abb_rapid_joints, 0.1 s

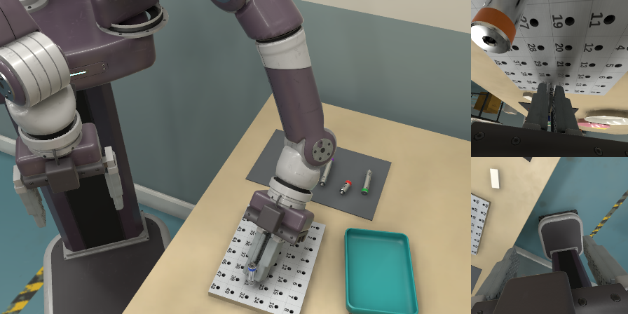R joints -35 24 30 83 0 43 35, 410 54 208, 0 0 -100, 0 -100 0, 94. L joints 33 42 60 54 68 44 -145, 478 293 39, 39 -51 -76, 79 61 0, 11. Torso joints 774. Camera 892 140 722, -69 20 -70, 29 96 -1
T_ROB_R: MoveAbsJ [-34.7,24.1,30.3,82.6,0.0,43.0,34.6], vmax, fine, tool0;
T_ROB_R: g_MoveTo 94.0;
T_ROB_L: MoveAbsJ [33.5,42.3,60.5,53.7,68.0,44.0,-145.4], vmax, fine, tool0;
T_ROB_L: g_MoveTo 11.2;
Set_torso [774.2];

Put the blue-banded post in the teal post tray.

T_ROB_R: MoveAbsJ [-34.6,24.2,30.2,82.6,0.0,43.1,34.6], vmax, fine, tool0;
T_ROB_L: MoveAbsJ [32.8,36.7,67.1,55.6,79.3,39.5,-147.8], vmax, fine, tool0;
T_ROB_L: g_MoveTo 0.0;
